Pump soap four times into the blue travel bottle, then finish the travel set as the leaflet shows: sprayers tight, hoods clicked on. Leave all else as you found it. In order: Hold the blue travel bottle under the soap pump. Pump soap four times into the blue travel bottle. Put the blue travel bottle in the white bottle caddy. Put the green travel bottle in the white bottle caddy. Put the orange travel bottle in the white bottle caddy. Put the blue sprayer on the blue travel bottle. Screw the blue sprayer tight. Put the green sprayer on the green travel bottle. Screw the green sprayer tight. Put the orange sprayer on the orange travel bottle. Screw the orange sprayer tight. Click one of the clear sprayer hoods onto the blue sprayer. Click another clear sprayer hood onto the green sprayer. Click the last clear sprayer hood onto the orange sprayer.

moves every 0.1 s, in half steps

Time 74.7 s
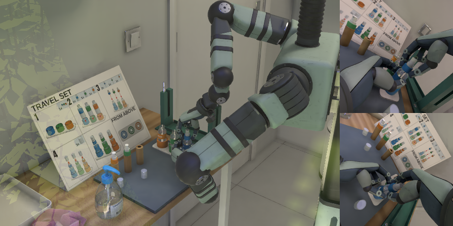C528 R514710604500600501404499529022t512522604i521557606m505556604r492535548e543611636 L513717603534505594594500466024t513479604i519442605m506442605r492464547e514673504

R504500501500424498500i499505499m500506500r500499505e531474588
R504498503500420500500i499503500m501505500e538470583
R502494500500420502500m501501501r500500504
R502496498500418502500i500500501r500500503
R500498500498410500500 Lt504463481
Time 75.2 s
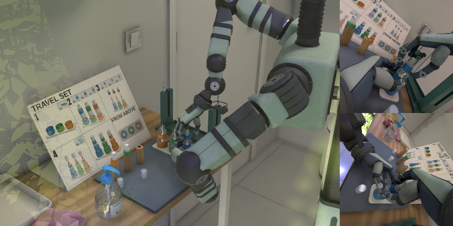C528 R514710604500600501408500461031t512518604i520562605m506562605r492534554e551607656 L513717603534505594594500466024t514479604i519442605m506442604r492464547e514673504

R500498502498400500500
R502498502498396500500r500500501
R502498500500396500500e496510499
R502498498500396500500
R502500500500398500500
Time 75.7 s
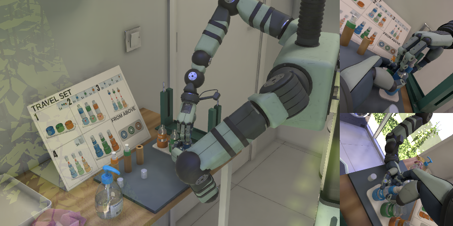C528 R514710604500600501474500403031t512518604i520562606m506561605r492534555e552609661 L513717603534505594594500466024t513479604i519442605m506442604r492464547e514673504

R502500500500398500500
R504500501500398500500
R504498499500398500500
R504498501500398498500
R504500501502398498500 Lt503463481i499518494
